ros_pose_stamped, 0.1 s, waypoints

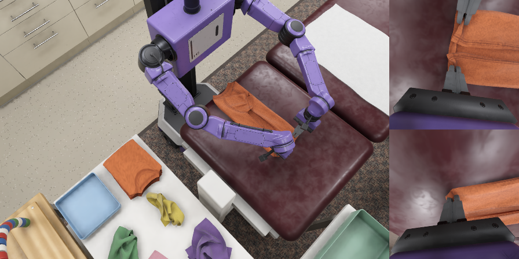R 641 -56 786, 0 21 -98, -100 1 0, 4. L 642 69 787, 0 -35 -94, -100 1 -1, 3. Base. Camera 721 -583 2024, -31 25 -92, 69 72 -4
right_pose: {position: {x: 0.6409, y: -0.0561, z: 0.7860}, orientation: {x: -0.699, y: 0.707, z: 0.074, w: 0.075}}
right_gripper: {position: 0.0043}
left_pose: {position: {x: 0.6418, y: 0.0695, z: 0.7871}, orientation: {x: 0.692, y: -0.700, z: 0.125, w: 0.123}}
left_gripper: {position: 0.0028}
base: {forward: 0.0000, left: 0.0000, turn_left: 0.000}

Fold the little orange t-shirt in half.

right_pose: {position: {x: 0.6408, y: -0.0562, z: 0.7839}, orientation: {x: -0.699, y: 0.707, z: 0.072, w: 0.074}}
right_gripper: {position: 0.0000}
left_pose: {position: {x: 0.6415, y: 0.0695, z: 0.7849}, orientation: {x: 0.693, y: -0.699, z: 0.121, w: 0.125}}
left_gripper: {position: 0.0000}
base: {forward: 0.0000, left: 0.0000, turn_left: 0.001}
